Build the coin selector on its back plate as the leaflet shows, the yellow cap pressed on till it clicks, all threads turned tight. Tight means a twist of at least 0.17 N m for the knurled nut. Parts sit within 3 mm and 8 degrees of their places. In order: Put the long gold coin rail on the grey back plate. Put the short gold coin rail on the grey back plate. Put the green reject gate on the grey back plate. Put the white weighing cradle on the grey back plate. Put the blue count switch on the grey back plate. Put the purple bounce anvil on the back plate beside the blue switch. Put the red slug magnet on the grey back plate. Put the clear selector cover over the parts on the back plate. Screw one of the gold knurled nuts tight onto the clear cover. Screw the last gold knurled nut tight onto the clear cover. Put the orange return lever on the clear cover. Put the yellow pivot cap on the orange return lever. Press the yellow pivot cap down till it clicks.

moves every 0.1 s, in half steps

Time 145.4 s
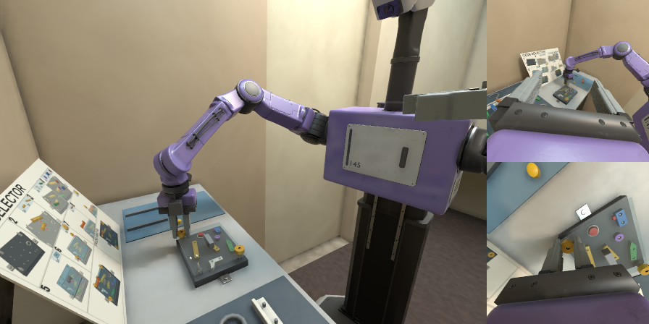C518 R455596392500600500599500512024e502505449 L556504332411509544545503589094e685526312

R498502494500638500500
R498502494500638500500
R496502494500638502500
R496502494500638502500
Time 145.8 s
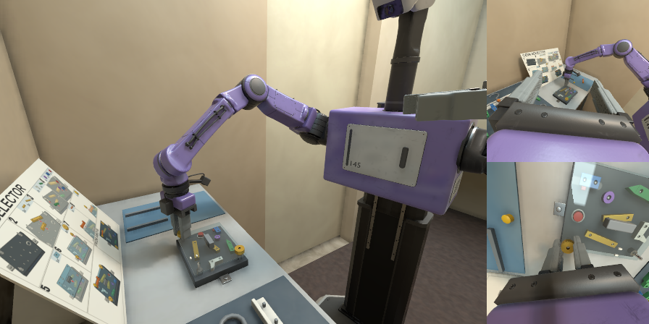C518 R455596392501600500571500430024e506501444 L556504332411509544545503589094e685526312

R496502494500638502500
R494502496500638502500
R494502496500638502500e525488465
R494502496500638502500
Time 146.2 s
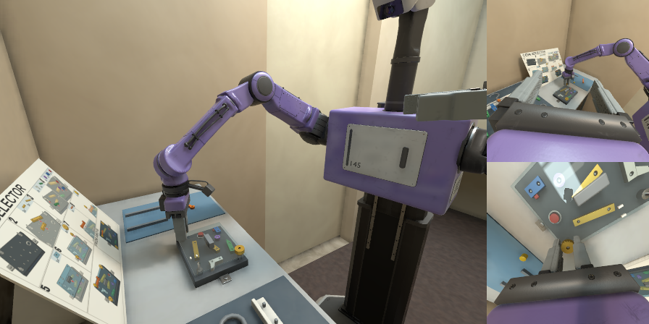C518 R455596392501600500499500400024e510499437 L556504332411509544544503590094e685526312

R494502498502638502500
R494502498502636502500
R494502500502636502500
R496502498500622502500
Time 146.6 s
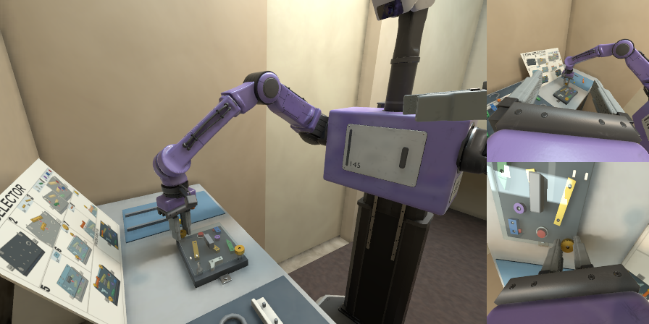C518 R455596392501600500429501430024e514499431 L556504332411509544544503590094e685526312

R498502498500596502500
R498502498500566502500
R498502498500542502500
R498502496500528500500
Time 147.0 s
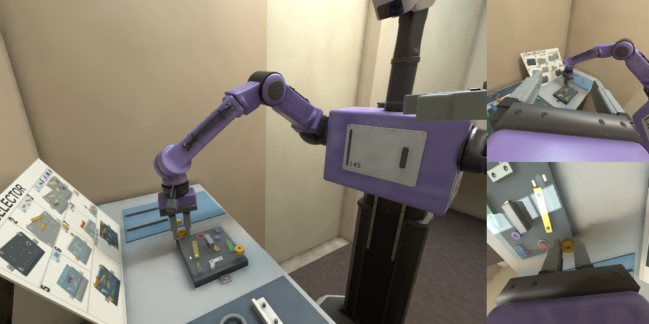C518 R455596392500600500405501468024e517499427 L556504332411509544544503590094e685526312

R498502496500518500500
hold
R496502498
hold
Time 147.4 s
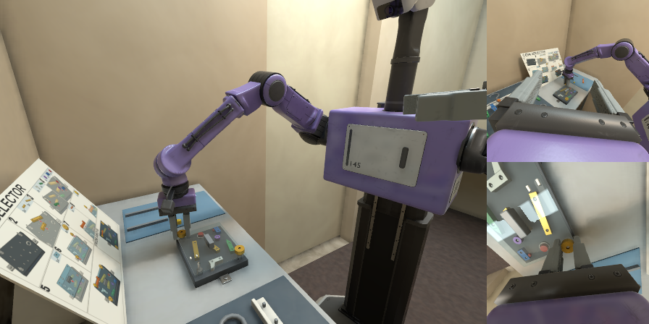C518 R455596391501600501403501475023e517499427 L556504332411509544545503589094e685526312

hold
R496502498498502500510
R496502498498502500508
hold
hold
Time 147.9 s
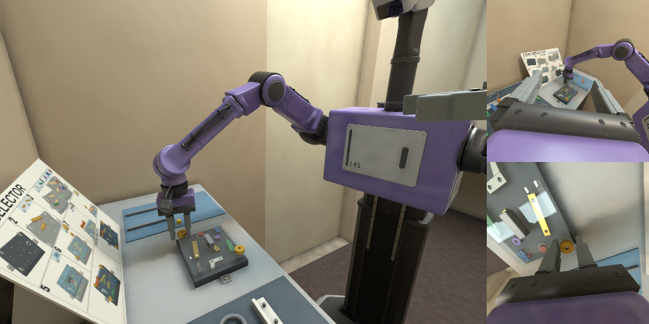C518 R454596391501600500403501476031e517499427 L556504332411509544544503590094e685526312

R502500502
R502488502
R500474502500498502500
R498458506500490500500
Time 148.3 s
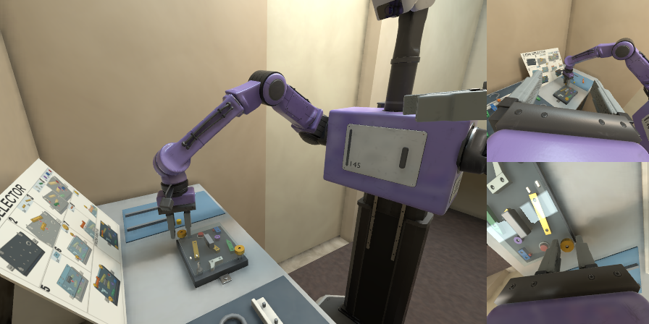C518 R454594391500600500403500476031e517498427 L556504332411509544544503590094e685526312

R498450512498480500500
R497460522496460498500
R495480530494442496500
R493496538494428494500
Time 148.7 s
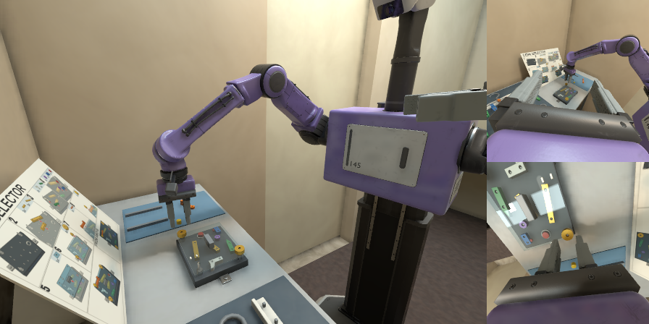C518 R454587394501600498409500458031e517493432 L556504332411509544545503589094e685526312

R491502540492422494500
R491502542492420494500e468498565
R493502542492418492500
R493502544494418492500
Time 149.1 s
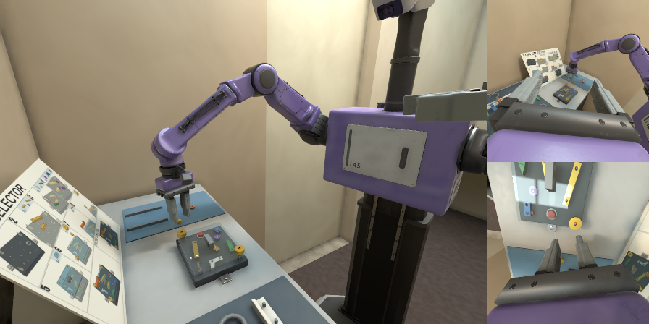C518 R452587401506600495438500422031e512493442 L556505332411509544545503589094e685526312

R493502544496418490500
R493502542498418490500
R491502542498420490500
R493502542500420490500
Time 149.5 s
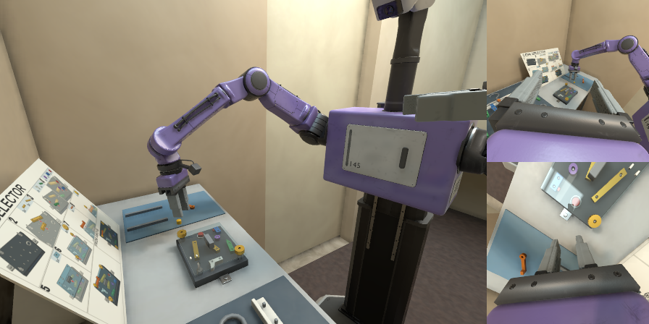C518 R451587408514599498482500402031e507496450 L556504332411509544545503589094e685526312

R493502542500420490500
R493504544502418490500
R491502542502418490500
R491502542504418490500
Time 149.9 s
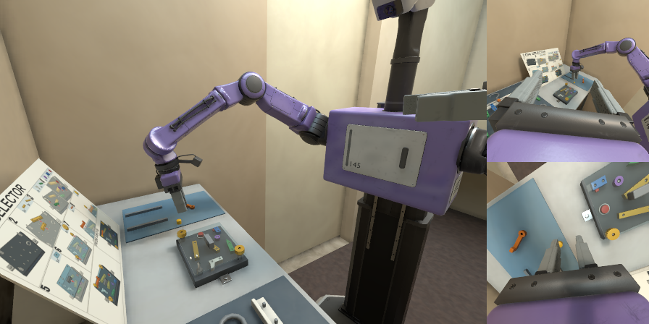C518 R450587416519598506529500404031e504500454 L556504332411509544545503589094e685526312

R493502542504420490500
R493502544506420492500
R493502542506418492500e497502520
R493502542508418494500e497500522
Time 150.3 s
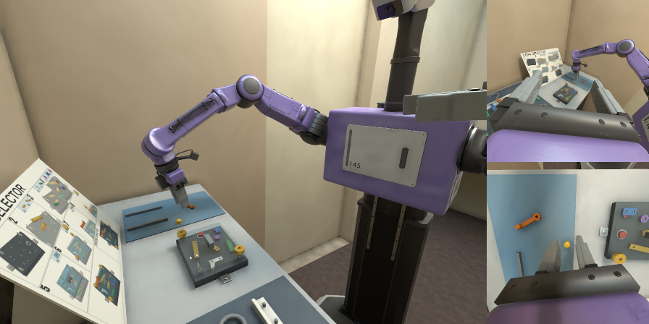C518 R449587423518597517570500428031e503501456 L556504332411509544545503589094e685526312

R493502542508418494500
R491502542510420496500
R491500542510420496500
R493502542510420498500
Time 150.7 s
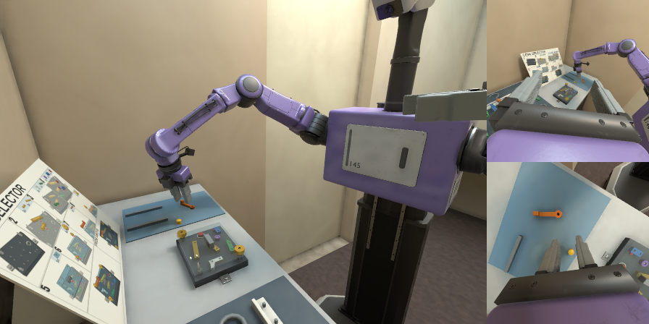C518 R447587430510595529595500469031e503501460 L556504332411509544545503589094e685526312

R493502544510418498500
R493502544510418500500e510482556
R493502544510418502500e510486564
R493502542510418502500e512488572
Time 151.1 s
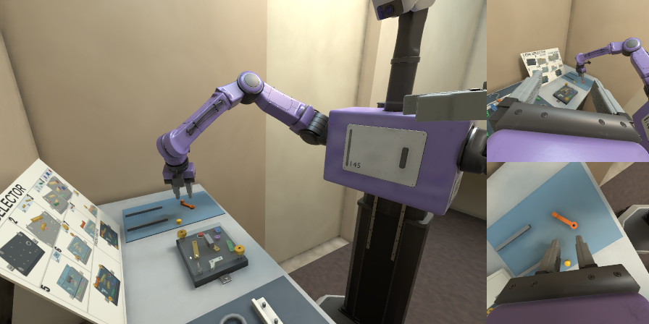C518 R446587438494593536599500517031e504498468 L556504332411509544545503589094e685526312

R493502540508420504500e514490576
R491500542508420504500e517496586
R491502542508420506500e521504593
R493502540508424506500e523514595
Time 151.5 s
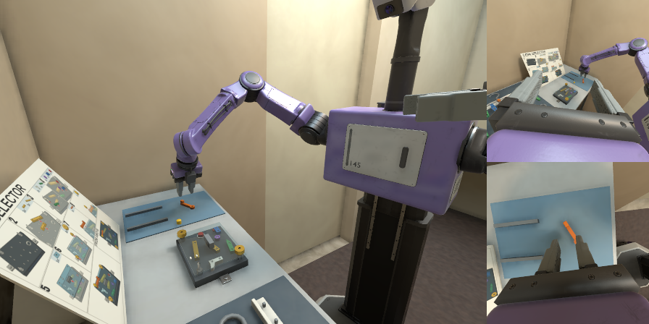C518 R445587444478591534583500555031e506497482 L556504332411509544545503589094e685526312

R495506536506432506500
R497516526504450504500
R497530516502468504500
R498540508502484502500
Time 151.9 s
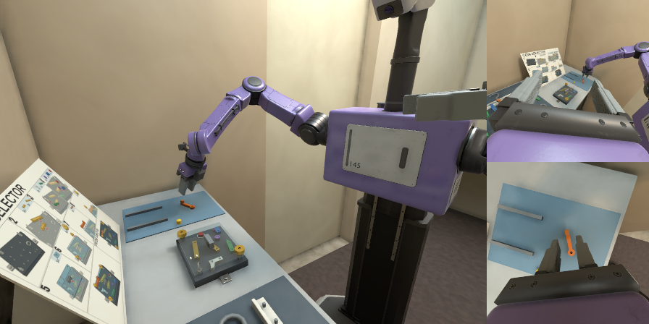C518 R444589450463589525556500583031e509501495 L556504332411509544545503589094e685526312

R498540502
R500532500
R500518500
hold
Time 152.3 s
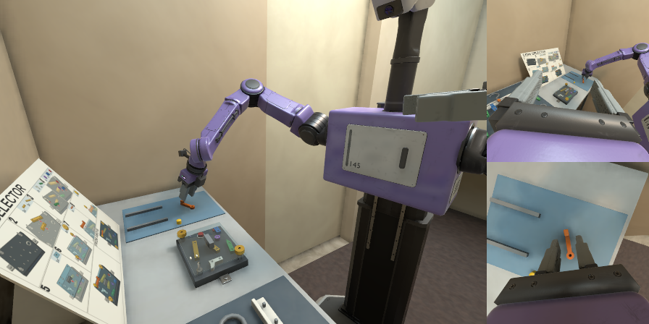C518 R444594450462589525553499585031e508503494 L556504332411509544544503590094e685526312

R500504500
hold
hold
hold
R500510498500500500490
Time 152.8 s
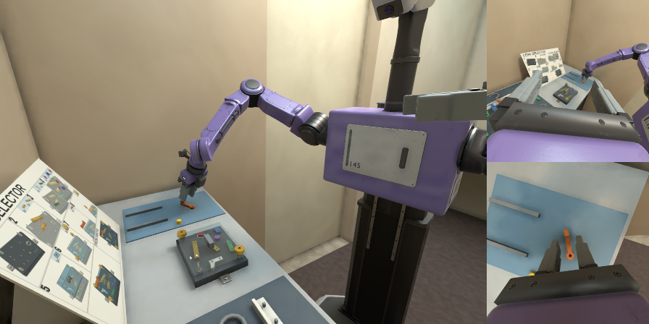C518 R444595450462589524553500585031e507503494 L556504332411509544545503589094e685526312

R502520496
R500532496e490512494
R500538496e488516494
R500536498
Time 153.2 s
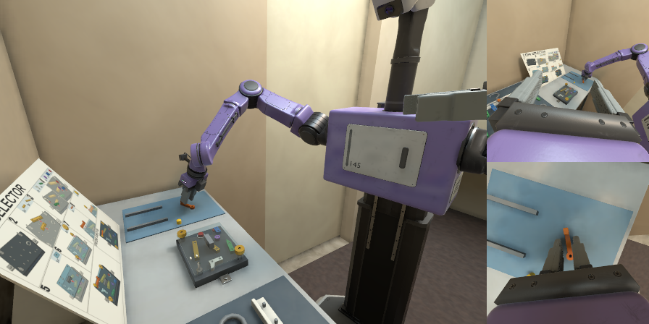C518 R444599449462589525553499585021e506505493 L556504332411509544544503590094e685526312

R500530500
R500520500
hold
hold
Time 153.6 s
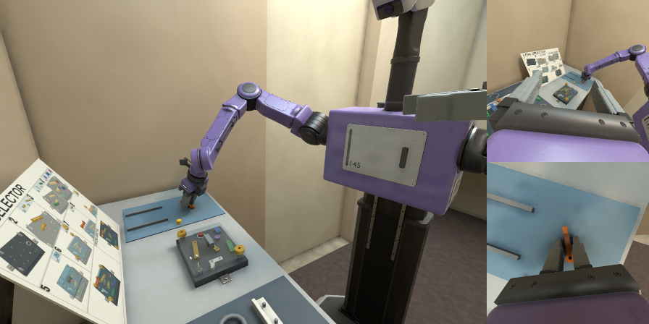C518 R444602449462589525553500584021e505506492 L556504332411509544545503589094e685526312

hold
R500502500500500500478
hold
hold
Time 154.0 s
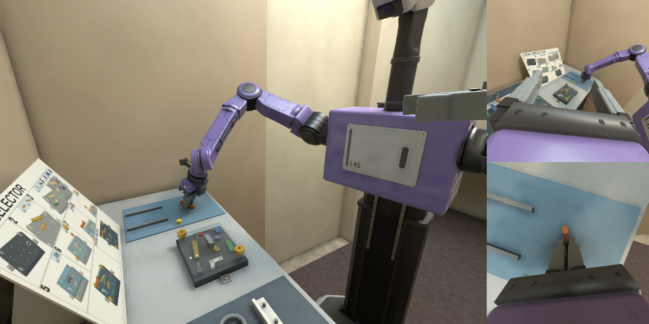C518 R444602449462589525553500584009e505506492 L556504332411509544545503589094e685526312

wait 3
R500492500
R500480498
R502454494
R506436486500502500500
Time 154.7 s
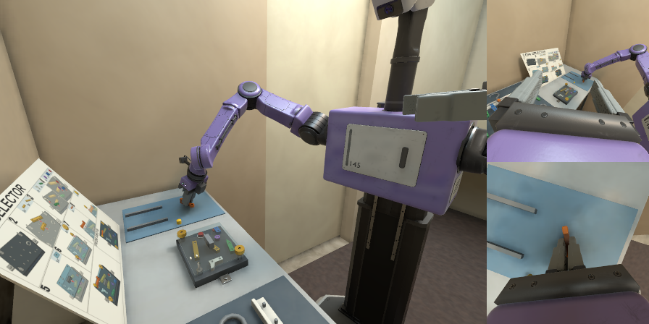C518 R444599449462589524553500585009e506505492 L556504332411509544545503589094e685526312

R513428460500508500500e515460482
R520434433500512500500e506456450
R527456405500518500500e495458416
R532478387500520500500e491464392
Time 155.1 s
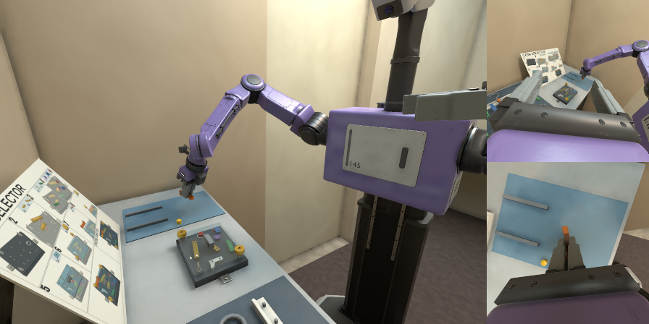C518 R446588440463589526558500581009e507498486 L556504332411509544545503589094e685526312

R536498379500520500500e490476378
R538504377500520500500e494486376
R538504377500520500500e500494378
R538502377498520500500e504502380
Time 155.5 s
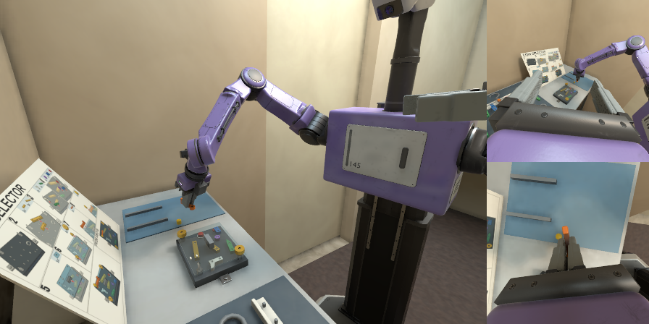C518 R453587419467589532568500573009e506495465 L556504332411509544544503590094e685526312

R538502375498520500500e510508384
R538502377498520500500e514516385
R538504377498522500500e518524387
R538504377500522500500e523534389
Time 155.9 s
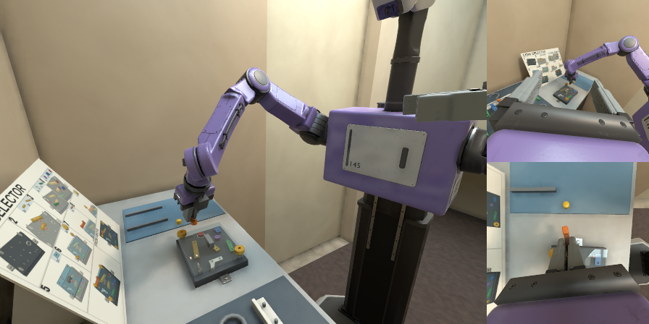C518 R459587398471589535576500564009e508498444 L556504332411509544544503590094e685526312

R538504377500520500500
R536502379500520500500
R534502387498518500500
R531504399498518500500
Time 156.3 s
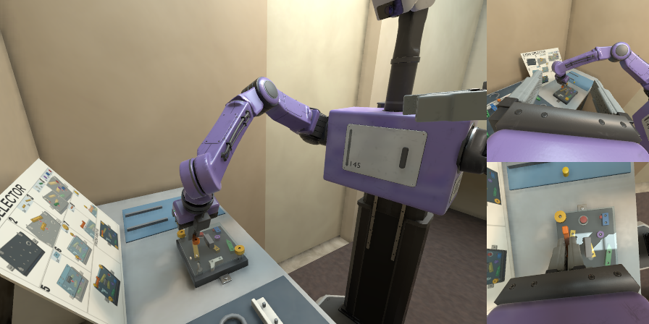C518 R466587378476589539584499554009e513506426 L556504332411509544544503590094e685526312

R524508425498512500500
R516512449498508500500
R507516476
R502516490
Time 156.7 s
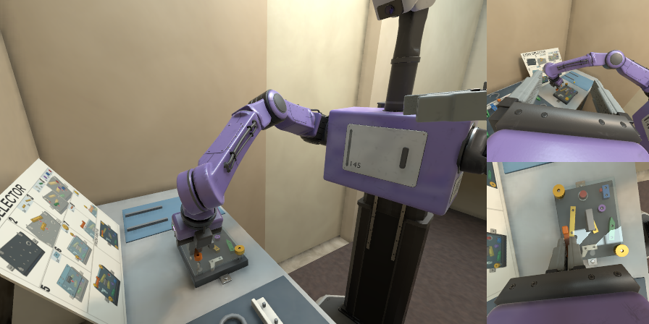C518 R469589367478589539587500549009e517514417 L556504332411509544544503590094e685526312

R498512500
R498508502
hold
R500504500
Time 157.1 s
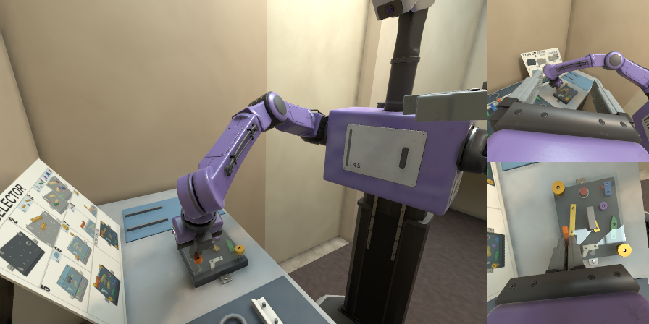C518 R469590367478589539587500549009e517515417 L556504332411509544545503589094e685526312

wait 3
R500504500
R500506500
R500510498
R500512498
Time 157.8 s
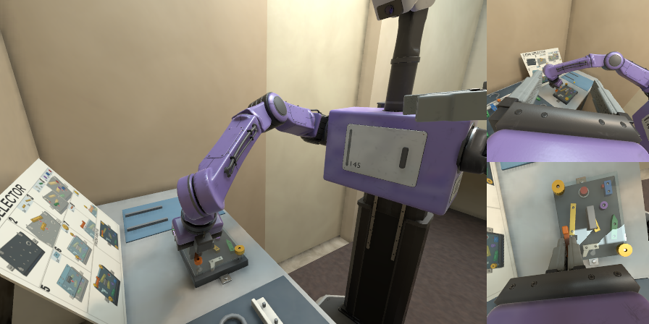C518 R469591367478589539587500549009e517515416 L556504332411509544545503589094e685526312

R500516500
R500518500
R500520500
R500520500
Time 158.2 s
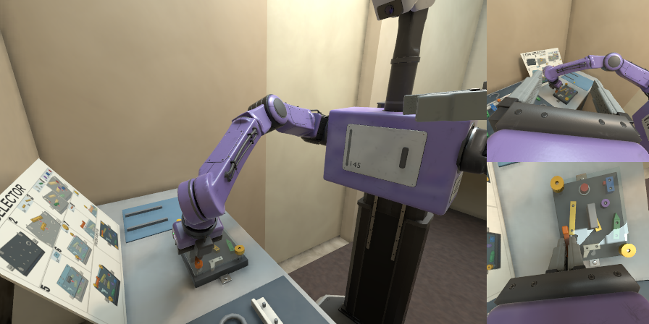C518 R469593367478589539587500549009e517517416 L556504332411509544545503589094e685526312

hold
hold
R500504500
hold
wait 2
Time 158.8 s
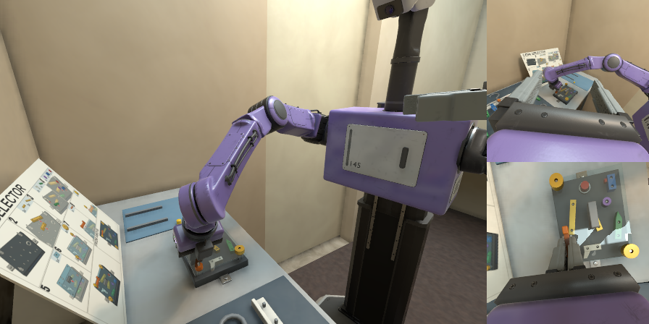C518 R469594367478589539587500549009e517517416 L556504332411509544545503589094e685526312

R500504500500500500519
hold
hold
hold
R500498500
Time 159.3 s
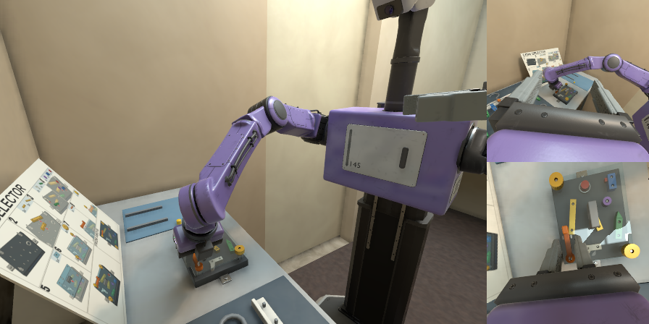C518 R469595367478589539587500549028e517517416 L556504332411509544545503589094e685526312

R500486500
R498472504
R493462516498500498500
R483460535494500496500e477454545
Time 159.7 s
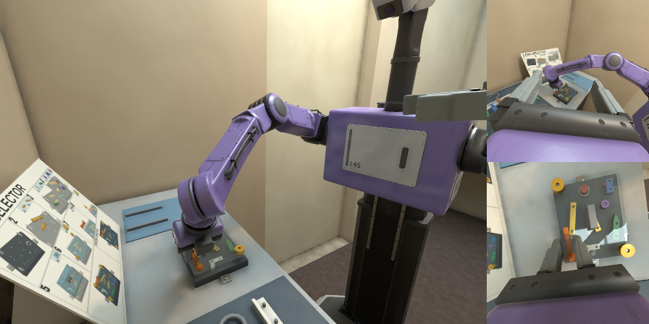C518 R469591367478589539587500549028e517515417 L556504332411509544545503589094e685526312

R468470563486498492500
R457484589480496489500
R449496610476494485500
R448502618475494483500
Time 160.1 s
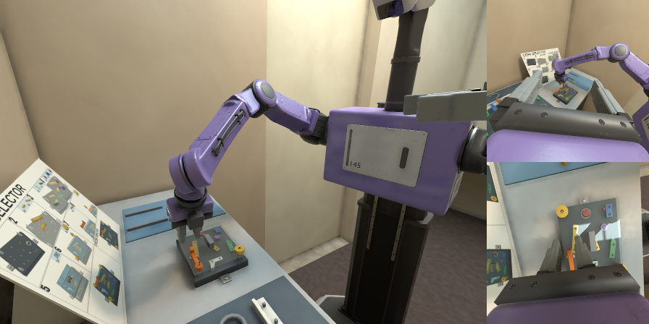C518 R462587380482594530586500551028e509505432 L556504332411509544545503589094e685526312

R446502618475494483500
R446502618476494485500e461494643
R444502618476492485500
R446502618476494485500
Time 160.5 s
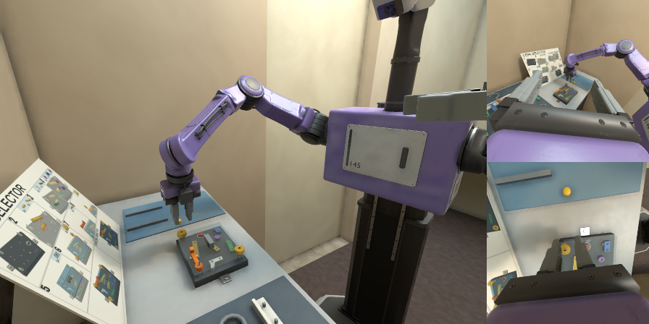C518 R453587400490598515584500554028e502503457 L556505332411509544545503589094e685526312

R448504612478494485500
R455506597480496485500
R466520573486496488500
R477534547490498492500
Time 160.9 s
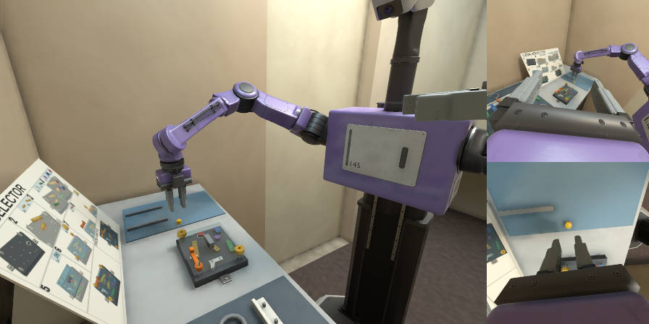C518 R445588417499600502582500557028e500507474 L556504332411509544545503589094e685526312

R489546524
R494546508
R500536502
R500524500
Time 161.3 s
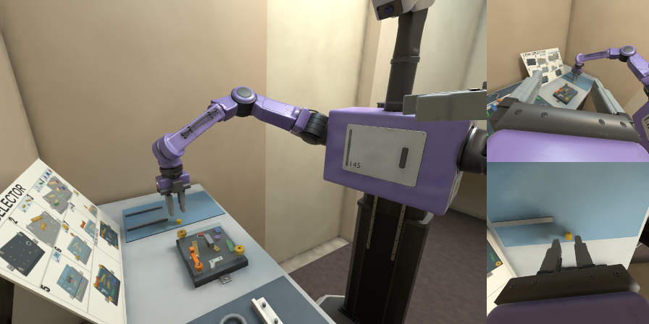C518 R443595420501600500582500557028e498511476 L556504332411509544544503590094e685526312

hold
hold
hold
R502510500
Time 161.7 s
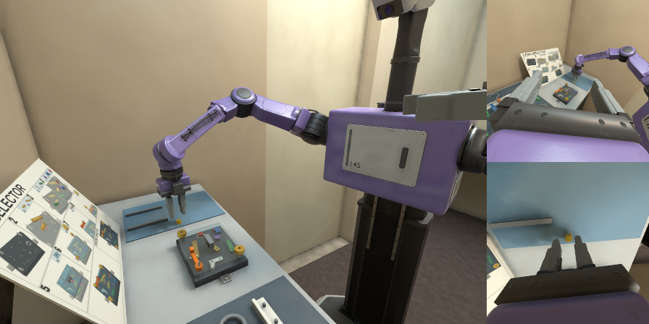C518 R443596420500600500582500557028e498511476 L556504332411509544545503589094e685526312

R504520500
R504532500e496514502
R502538500
R500536500
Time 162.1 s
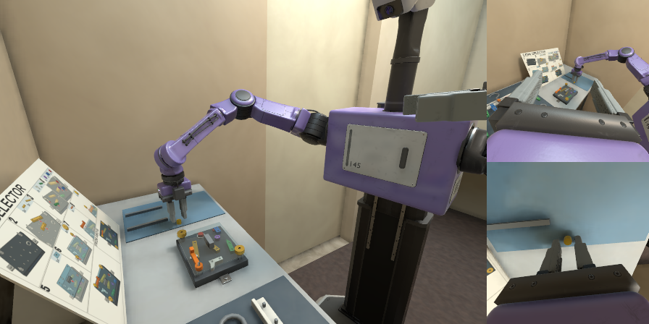C518 R444601420501600500582500557028e498513475 L556504332411509544545503589094e685526312

R500530500
R500518500
R502510500
hold
